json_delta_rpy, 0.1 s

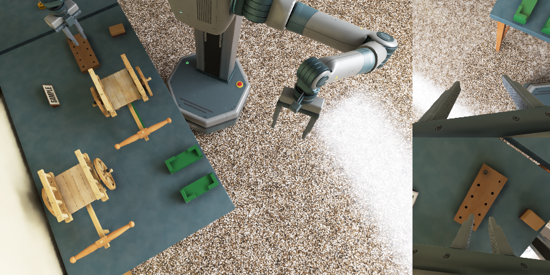R 382 -453 124, 0 1 -100, -97 24 0, 34. L 430 519 220, 28 11 -95, 1 -99 -11, 100. Base. Camera 853 395 1136, -28 -14 -95, -43 90 0

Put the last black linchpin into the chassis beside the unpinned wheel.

{"right": {"position": {"x": -4.4, "y": -21.0, "z": -9.1}, "rotation": {"roll": 0.0, "pitch": 0.0, "yaw": 1.4}}}
